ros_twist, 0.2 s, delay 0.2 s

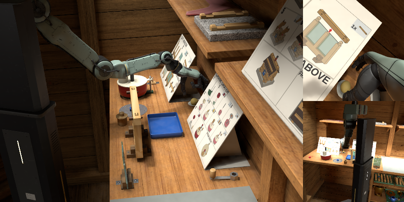R 596 -550 88, 7 -16 -99, 41 -90 17, 86, tips 19 3 149, 31 109 150, 9 109 150, -13 48 79. Base. Camera -1229 -937 954, 85 29 -44, 31 -95 -4

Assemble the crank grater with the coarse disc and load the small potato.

twist: {linear: {x: 0.000, y: 0.000, z: 0.000}, angular: {x: 0.00, y: 0.00, z: 0.00}}
gripper: {position: 0.087}
thumb: {thumb_x: 0.000, thumb_y: 0.000, thumb_z: 0.000}
index: {index_x: 0.000, index_y: 0.000, index_z: 0.000}
middle: {middle_x: 0.000, middle_y: 0.000, middle_z: 0.000}
ring: {ring_x: 0.000, ring_y: 0.000, ring_z: 0.000}
cmd_vel: {linear: {x: 0.000, y: 0.000}, angular: {z: 0.00}}
